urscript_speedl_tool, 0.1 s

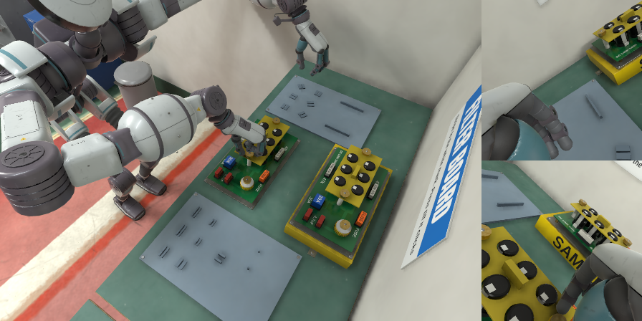R 43 825 629, 3 100 -1, 98 -3 -20, 16, tips 20 33 153, 25 82 155, 9 56 87. L 267 746 974, 1 100 -1, -84 1 54, 29, tips 22 -33 153, 34 -82 155, 9 -83 154. Base. Camera 1721, 1 81 58, 100 -2 0

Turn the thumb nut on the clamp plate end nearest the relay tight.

speedl(in_tool([0.000, 0.000, 0.000, 0.00, 0.00, 0.00]), a=5) # right
rq_move(239) # right
set_thumb([-0.050, 0.038, -0.002]) # right
set_index([0.050, -0.034, -0.002]) # right
set_middle([0.000, 0.000, 0.000]) # right
speedl(in_tool([0.000, 0.000, 0.000, 0.00, 0.00, 0.00]), a=5) # left
rq_move(192) # left
set_thumb([0.000, 0.000, 0.000]) # left
set_index([0.000, 0.000, 0.000]) # left
set_middle([0.000, 0.000, 0.000]) # left
set_base([0.000, 0.000, 0.00])
